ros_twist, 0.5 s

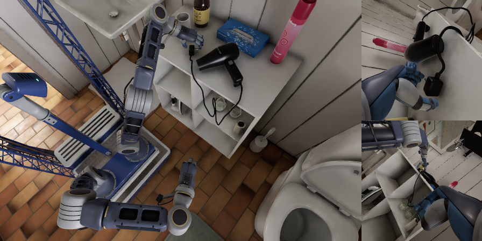R 558 230 759, -27 49 -83, -39 73 56, 0, tips 18 37 68, 15 40 104, 5 37 63, -9 34 56. L 244 644 863, -1 35 -94, -90 -42 -15, 56, tips 13 -5 104, 18 -73 105, 3 -74 105, -11 -74 102. Camera 674 136 1484, -33 27 -90, 75 65 -8

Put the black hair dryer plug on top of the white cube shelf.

right_twist: {linear: {x: 0.000, y: 0.000, z: 0.000}, angular: {x: 0.00, y: 0.00, z: 0.00}}
right_gripper: {position: 0.000}
right_thumb: {thumb_x: 0.000, thumb_y: 0.000, thumb_z: 0.000}
right_index: {index_x: 0.000, index_y: 0.000, index_z: 0.000}
right_middle: {middle_x: 0.000, middle_y: 0.000, middle_z: 0.000}
right_ring: {ring_x: 0.000, ring_y: 0.000, ring_z: 0.000}
left_twist: {linear: {x: -0.002, y: -0.056, z: 0.097}, angular: {x: 0.00, y: 0.00, z: 0.00}}
left_gripper: {position: 0.056}
left_thumb: {thumb_x: 0.000, thumb_y: 0.000, thumb_z: 0.000}
left_index: {index_x: 0.000, index_y: 0.000, index_z: 0.000}
left_middle: {middle_x: 0.000, middle_y: 0.000, middle_z: 0.000}
left_ring: {ring_x: 0.000, ring_y: 0.000, ring_z: 0.000}
